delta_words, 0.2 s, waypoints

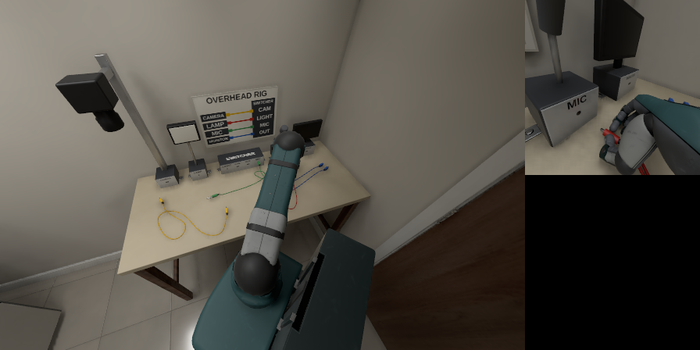R 165 767 813, -32 84 44, 80 0 60, 2, tips 18 34 107, 19 56 107, 6 44 67. Base. Head -59 47. Camera 1629, 0 73 69, 100 0 0

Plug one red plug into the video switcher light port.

R left 2 down 4 near 1 tipnear 3 ccw 2 tipright 1 close 2t501500500i500499500m500500500 B500500500
